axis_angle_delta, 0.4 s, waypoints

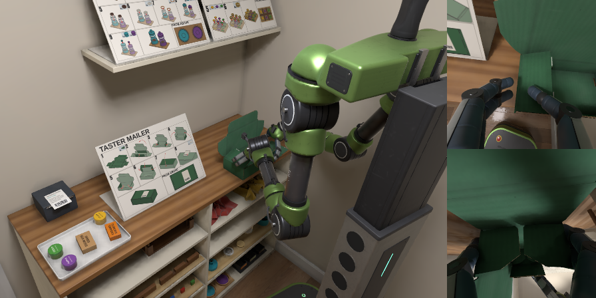R 599 -105 884, -17 68 -72, -97 -24 0, 126, tips 0 -73 145, 12 68 145, -12 75 145. L 516 97 957, 60 16 -79, 27 -96 0, 23, tips 0 19 145, 12 -21 147, -12 -21 147. Base. Camera -476 842 1845, 69 -46 -56, -51 -86 6

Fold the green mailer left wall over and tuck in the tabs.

right position: 0.0 0.0 0.0; rotation: -0.75 -0.59 0.30 0.3; gripper: 11.2; thumb: 0.0 3.2 0.6; index: 0.0 -4.7 0.0; middle: 0.0 -1.0 0.4
left position: 3.2 1.2 -2.7; rotation: -0.24 0.97 -0.01 5.5; gripper: 2.9; thumb: 0.0 0.6 0.1; index: 0.0 0.0 0.0; middle: 0.0 0.0 0.0
base: 0.0 0.0 0.0
